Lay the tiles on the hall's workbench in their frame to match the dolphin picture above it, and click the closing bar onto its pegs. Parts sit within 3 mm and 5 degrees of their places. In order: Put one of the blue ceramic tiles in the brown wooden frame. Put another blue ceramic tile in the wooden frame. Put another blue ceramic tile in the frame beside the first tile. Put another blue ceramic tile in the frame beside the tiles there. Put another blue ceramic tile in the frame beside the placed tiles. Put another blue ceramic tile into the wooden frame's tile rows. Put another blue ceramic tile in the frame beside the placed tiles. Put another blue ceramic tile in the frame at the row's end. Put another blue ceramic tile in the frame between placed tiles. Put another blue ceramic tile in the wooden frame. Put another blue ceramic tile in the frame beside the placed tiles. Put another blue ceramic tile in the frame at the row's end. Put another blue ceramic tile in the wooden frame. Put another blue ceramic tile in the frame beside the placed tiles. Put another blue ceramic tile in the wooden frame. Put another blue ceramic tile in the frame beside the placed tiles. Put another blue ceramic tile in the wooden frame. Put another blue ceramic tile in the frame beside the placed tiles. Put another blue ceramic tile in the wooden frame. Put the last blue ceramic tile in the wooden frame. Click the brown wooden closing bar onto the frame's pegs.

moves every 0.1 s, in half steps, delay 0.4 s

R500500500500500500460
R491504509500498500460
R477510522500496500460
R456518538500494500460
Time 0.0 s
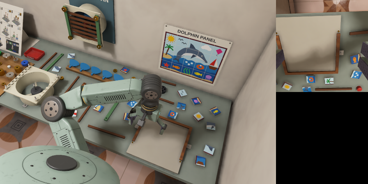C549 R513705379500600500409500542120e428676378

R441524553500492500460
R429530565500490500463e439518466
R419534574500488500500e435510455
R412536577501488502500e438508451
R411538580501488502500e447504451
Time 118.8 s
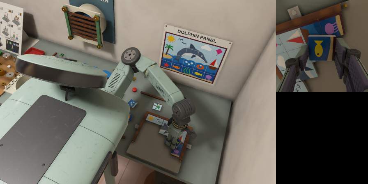C549 R545740382501600501440501420044e497684458

hold
R500500500
hold
R500502500
R502512499
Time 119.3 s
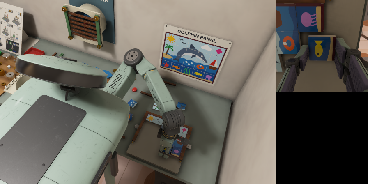C549 R537745375500600500461500408044e500685457

R502522499
R503520501
R503514501
R504506498
R504504498
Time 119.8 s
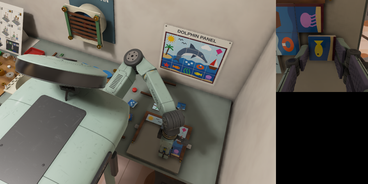C549 R537746375500600500461500408044e500685457

R504502498
hold
hold
R502500499500500500510
hold
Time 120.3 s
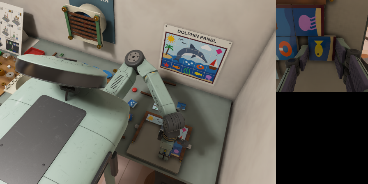C549 R538749375500600500461500408044e501687457

hold
hold
R499496498507500497500e513502494
R499490498520500491500e532494474
R501488502525500488500e532482468
R505492511518500492500
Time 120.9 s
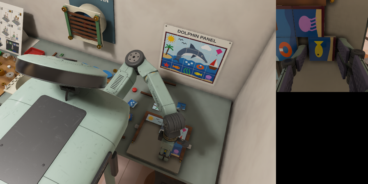C549 R538749374500600500461500408054e501686457

R508498518509500496500
R511500524
R510500522
R507500515
R503500507
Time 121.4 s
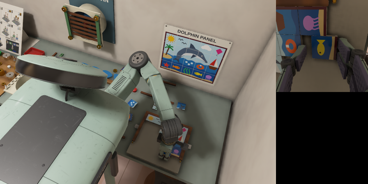C549 R538748375506599514462515409054e506684452

R502500504
hold
hold
R498482496
R497466493
